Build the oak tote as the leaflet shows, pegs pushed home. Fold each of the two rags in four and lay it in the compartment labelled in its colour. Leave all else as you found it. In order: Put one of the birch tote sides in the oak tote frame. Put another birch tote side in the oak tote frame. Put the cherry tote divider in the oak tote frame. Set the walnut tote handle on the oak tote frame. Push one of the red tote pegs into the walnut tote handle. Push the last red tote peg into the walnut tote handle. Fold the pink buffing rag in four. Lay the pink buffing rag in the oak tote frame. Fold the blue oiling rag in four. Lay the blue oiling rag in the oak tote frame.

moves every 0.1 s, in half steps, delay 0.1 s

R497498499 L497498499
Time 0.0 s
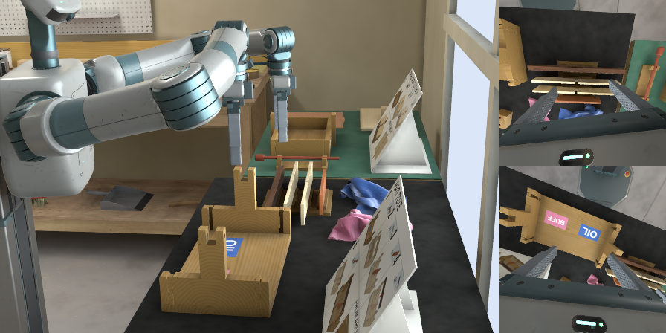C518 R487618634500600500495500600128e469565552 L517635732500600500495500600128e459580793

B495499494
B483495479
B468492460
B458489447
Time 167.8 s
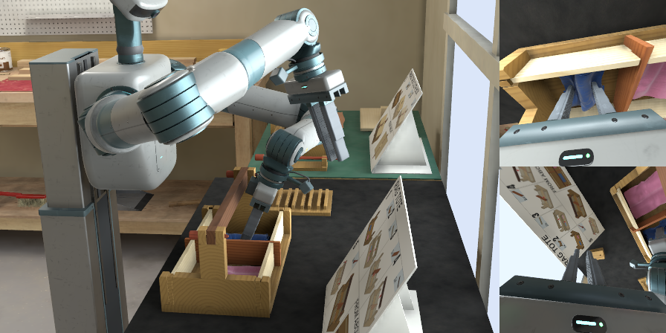C518 R541606583530595495443522579018e467563523 L490677640461592507484501401045e540619717

L497502502
L497502502500500500522
L495502503
L495502503500500500514
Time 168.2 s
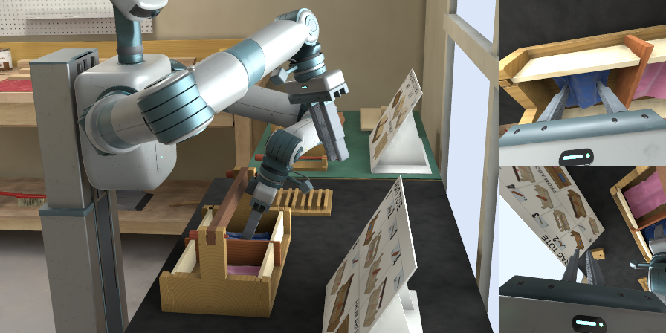C518 R541606583530595495443522579018e467563523 L490677640462592507484501401071e540619717

L493502504
L493502504500500500514
L493502504
L493502504
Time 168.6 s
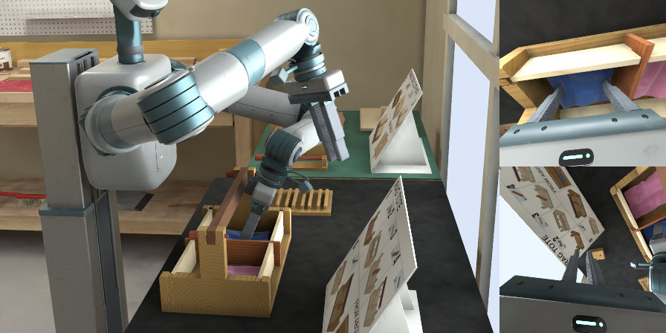C518 R541606583530595495443522579018e467563523 L489678641462592507484501401099e540619717

L495502503500500500500
L495502503
hold
hold
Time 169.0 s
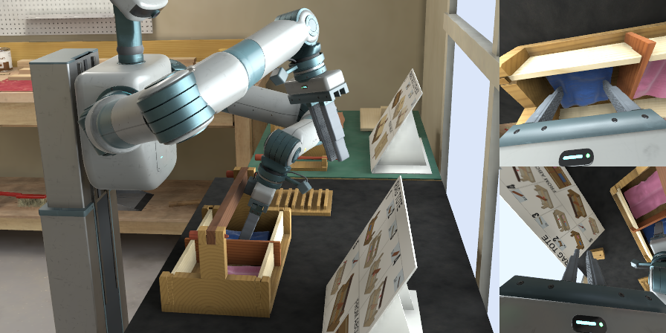C518 R541606583530595495443522579018e467563523 L489678641462592507484501401099e540619716

L498496501
L503490501
L509474500
L516458500
L526438497497500499500
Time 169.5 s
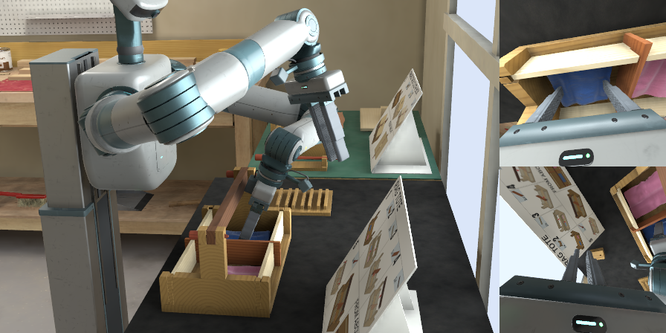C518 R541606583530595495443522579018e467563523 L489676640462592507484501401099e540618716

L535422496
L541406495e512432500
L547390494497500495500
L553376493499500489500
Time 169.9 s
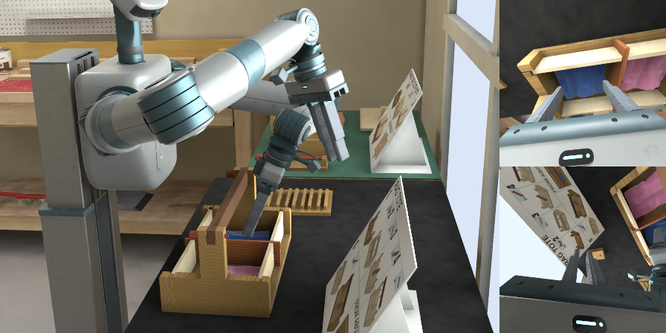C518 R541606583530595495443522579018e467563523 L497661639462592506484500401099e543607717

L553364493497500486500
L549358493498500485500
L539360496498500485500
L526372497499500489500e494406490
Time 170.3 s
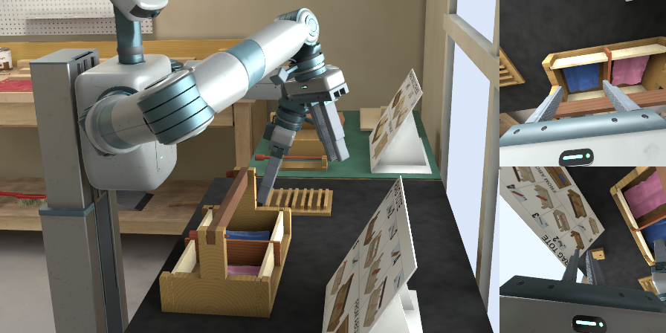C518 R541606583530595495443522579018e467563523 L505638638470595505484500401099e543590716

L513390499e494420497
L505418501e493432500
L501444502e493446500
L499470503e496468500
